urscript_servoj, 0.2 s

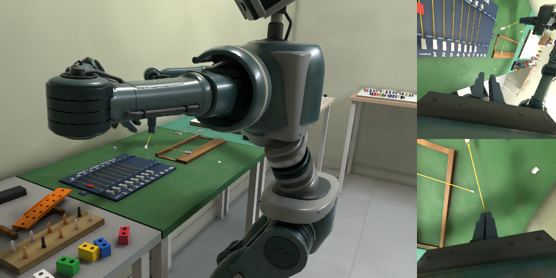R joints 81 30 -86 75 -96 86 -76, 553 -165 59, 0 3 -100, 86 51 2, 2. L joints 99 79 -96 127 126 -59 39, 341 175 189, 0 -70 -71, 0 -71 70, 12. Torso joints 349. Base. Camera -275 868 446, 46 -83 -30, -87 -49 4
servoj([1.4164, 0.5275, -1.5029, 1.3094, -1.6803, 1.5034, -1.3280]) # right
rq_move(251) # right
servoj([1.7211, 1.3869, -1.6836, 2.2234, 2.1992, -1.0353, 0.6747]) # left
rq_move(227) # left
set_torso([0.349])
set_base([0.000, 0.000, 0.0000])

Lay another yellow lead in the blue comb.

servoj([1.4343, 0.5998, -1.4764, 1.4983, -1.6863, 1.4800, -1.3288]) # right
rq_move(255) # right
set_base([0.000, 0.000, -0.0001])
